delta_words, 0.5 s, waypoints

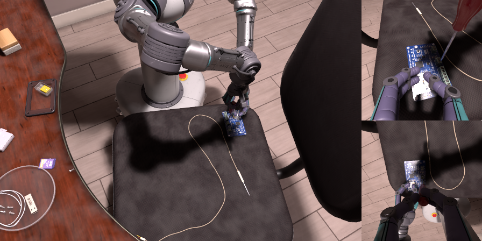R 153 728 515, 0 100 0, -98 0 -18, 5, tips 0 -8 95, 8 4 96, -8 11 96. L 182 830 552, -10 64 -76, -99 1 13, 4, tips 0 8 97, 8 -8 96, -8 -7 97. Camera 1344, 0 85 53, 100 0 0

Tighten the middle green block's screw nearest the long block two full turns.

R down 1 ccw 1 close 5t500511495i500500501m500483492 L left 1 down 3 tipaway 0 open 2i500500500m500496502
